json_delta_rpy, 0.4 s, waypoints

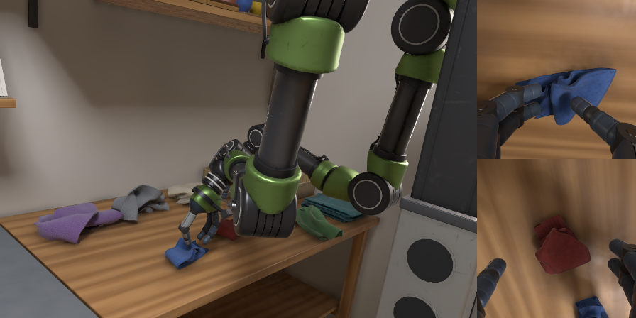R 526 -215 99, 0 0 -100, -99 14 0, 116, tips 0 -67 145, 12 67 147, -12 67 147. L 463 10 59, 16 0 -99, 5 100 1, 32, tips 0 24 145, 12 -24 146, -12 -25 146. Base. Camera -266 745 533, 63 -74 -23, -74 -66 13

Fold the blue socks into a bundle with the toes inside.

{"right": {"position": {"x": 0.0, "y": -0.1, "z": -0.1}, "thumb": {"thumb_x": 0.0, "thumb_y": 0.8, "thumb_z": 0.1}, "index": {"index_x": 0.0, "index_y": -0.1, "index_z": 0.1}, "middle": {"middle_x": 0.0, "middle_y": -0.1, "middle_z": 0.1}}, "left": {"position": {"x": 0.0, "y": 1.3, "z": -6.9}, "rotation": {"roll": -0.2, "pitch": 0.9, "yaw": 0.8}, "grip": 0.27, "thumb": {"thumb_x": 0.0, "thumb_y": 1.8, "thumb_z": 0.5}, "index": {"index_x": 0.0, "index_y": -0.8, "index_z": 0.6}, "middle": {"middle_x": 0.0, "middle_y": -0.8, "middle_z": 0.6}}}
